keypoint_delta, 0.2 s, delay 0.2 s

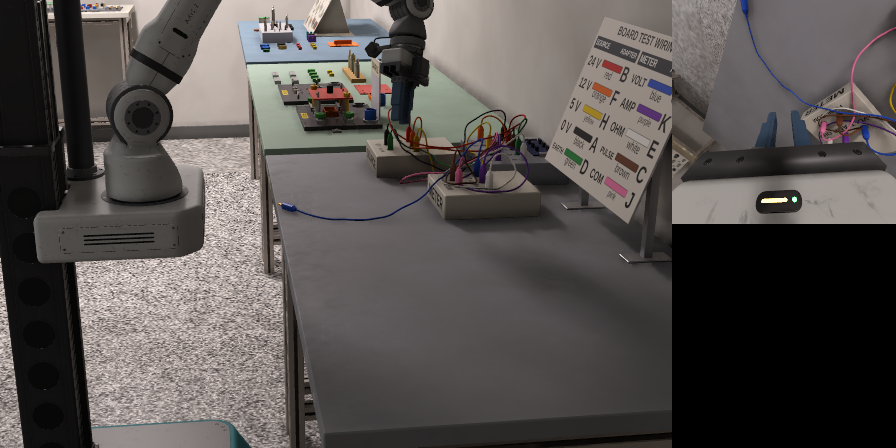R 124 405 1863, -11 90 -42, 57 40 72, 20. Base. Camera 590, 0 32 95, 100 1 0

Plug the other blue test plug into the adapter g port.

R470521454437498541435500542 B500500500
